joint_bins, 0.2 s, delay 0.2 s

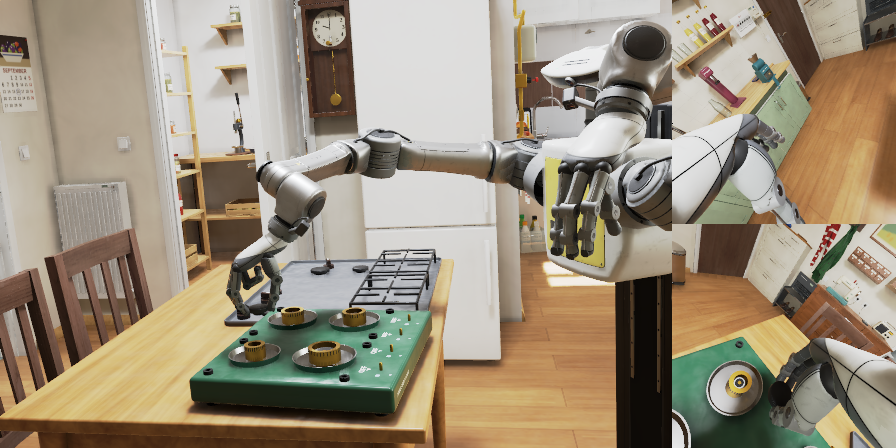R joints 99 28 -90 51 -103 64 -119, 813 -25 145, -1 0 -100, 98 -19 -1, 31, tips 15 26 134, 26 74 135, 7 74 135, -11 46 60. L joints 40 129 -32 121 95 -62 58, 472 570 352, 0 0 -100, -85 -53 0, 104, tips 9 10 133, 25 -112 135, 6 -113 135, -11 -113 131. Torso joints 588. Base. Camera 960 1299 539, -23 -96 -18, -97 25 -8

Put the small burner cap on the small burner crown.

124 118 129 114 128 122 122 41 128 128 128 128 128 128 128 128 128 128 128 128 128 128 128 128 128 128 128 255 128 128 128 128 128 128 128 128 128 128 128 128 128 128 128 128
